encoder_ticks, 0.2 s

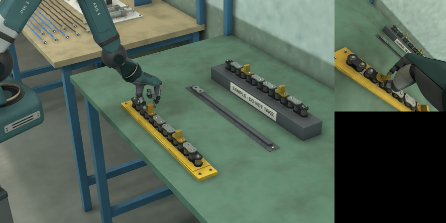R joints 20 32 132 -19 0, 494 -140 73, -2 1 -100, 94 -34 -2, 7, tips 15 32 124, 15 62 125, 7 45 63. Torso joints 743. Base. Camera -559 -1305 950, 60 62 -50, 70 -72 -5
2273,2414,3544,1828,2046,7,15,32,124,15,62,125,7,45,63,743,0,0,2048

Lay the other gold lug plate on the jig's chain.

2272,2415,3545,1826,2047,0,16,40,123,16,56,124,7,45,63,743,0,0,2048
